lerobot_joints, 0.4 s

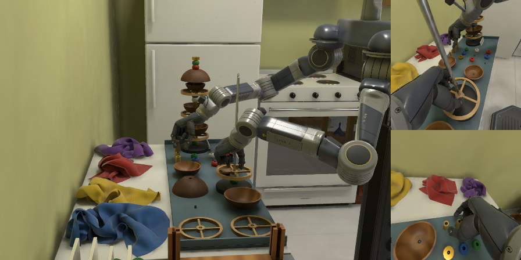R joints 44 59 -86 82 27 -57 86, 630 -180 90, 22 36 -91, 86 -51 0, 17, tips 15 24 124, 15 69 125, 7 43 75, -10 40 66, -22 40 59. L joints 46 49 -76 88 77 -66 -6, 472 56 101, -30 -30 -91, -71 70 0, 20, tips 15 -22 125, 15 -71 125, 6 -43 74, -10 -40 66, -21 -40 60. Torso joints 622. Base. Camera 747 1347 601, -11 -95 -28, -99 11 1
{"right_j1.pos": 44.5, "right_j2.pos": 58.6, "right_j3.pos": -85.9, "right_j4.pos": 82.4, "right_j5.pos": 27.3, "right_j6.pos": -56.6, "right_j7.pos": 85.6, "right_grip.pos": 18, "right_thumb_x.pos": 15.1, "right_thumb_y.pos": 24.4, "right_thumb_z.pos": 124.4, "right_index_x.pos": 15.2, "right_index_y.pos": 69.2, "right_index_z.pos": 125.3, "right_middle_x.pos": 6.5, "right_middle_y.pos": 43.2, "right_middle_z.pos": 74.6, "right_ring_x.pos": -9.9, "right_ring_y.pos": 40.3, "right_ring_z.pos": 66.2, "right_little_x.pos": -21.5, "right_little_y.pos": 39.5, "right_little_z.pos": 59.5, "left_j1.pos": 45.5, "left_j2.pos": 49.2, "left_j3.pos": -76.1, "left_j4.pos": 88.0, "left_j5.pos": 77.2, "left_j6.pos": -66.0, "left_j7.pos": -6.3, "left_grip.pos": 21, "left_thumb_x.pos": 15.3, "left_thumb_y.pos": -22.4, "left_thumb_z.pos": 124.8, "left_index_x.pos": 15.0, "left_index_y.pos": -71.2, "left_index_z.pos": 125.3, "left_middle_x.pos": 6.2, "left_middle_y.pos": -43.3, "left_middle_z.pos": 74.0, "left_ring_x.pos": -9.7, "left_ring_y.pos": -40.0, "left_ring_z.pos": 65.6, "left_little_x.pos": -21.2, "left_little_y.pos": -39.5, "left_little_z.pos": 59.6, "t1.pos": 621.6, "forward.pos": 0.0, "left.pos": 0.0, "turn_left.pos": 0.0}

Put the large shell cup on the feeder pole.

{"right_j1.pos": 44.5, "right_j2.pos": 58.6, "right_j3.pos": -85.9, "right_j4.pos": 82.4, "right_j5.pos": 27.3, "right_j6.pos": -56.6, "right_j7.pos": 85.6, "right_grip.pos": 18, "right_thumb_x.pos": 15.2, "right_thumb_y.pos": 24.0, "right_thumb_z.pos": 124.8, "right_index_x.pos": 15.2, "right_index_y.pos": 70.0, "right_index_z.pos": 125.4, "right_middle_x.pos": 6.5, "right_middle_y.pos": 43.2, "right_middle_z.pos": 74.6, "right_ring_x.pos": -10.2, "right_ring_y.pos": 40.4, "right_ring_z.pos": 66.4, "right_little_x.pos": -21.2, "right_little_y.pos": 39.7, "right_little_z.pos": 59.6, "left_j1.pos": 45.2, "left_j2.pos": 50.4, "left_j3.pos": -74.9, "left_j4.pos": 88.2, "left_j5.pos": 78.0, "left_j6.pos": -67.1, "left_j7.pos": -5.7, "left_grip.pos": 22, "left_thumb_x.pos": 15.3, "left_thumb_y.pos": -21.4, "left_thumb_z.pos": 124.8, "left_index_x.pos": 15.0, "left_index_y.pos": -73.2, "left_index_z.pos": 126.3, "left_middle_x.pos": 6.2, "left_middle_y.pos": -43.3, "left_middle_z.pos": 75.0, "left_ring_x.pos": -9.8, "left_ring_y.pos": -40.0, "left_ring_z.pos": 65.6, "left_little_x.pos": -21.7, "left_little_y.pos": -39.6, "left_little_z.pos": 59.3, "t1.pos": 621.6, "forward.pos": 0.0, "left.pos": 0.0, "turn_left.pos": 0.0}
